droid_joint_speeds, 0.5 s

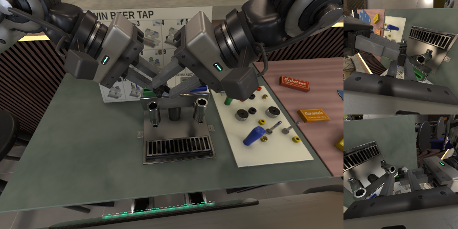R joints 139 46 -124 140 -71 24 88, 311 -18 237, 18 69 -70, 1 71 70, 35. L joints 76 42 -62 126 -81 66 80, 338 1 225, 0 -70 -71, 1 71 -70, 17. Torso joints 332. Base. Head -6 55. Camera 112 -7 428, 57 -6 -82, -10 -99 0

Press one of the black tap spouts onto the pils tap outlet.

[-0.19, 0.31, 0.01, -0.41, 0.44, 0.64, -0.48, 0.68, 0.06, -0.14, -0.08, 0.03, -0.12, 0.19, -0.78, 0.86, 0.000, 0.000, 0.000, 0.000, 0.00, 0.00]
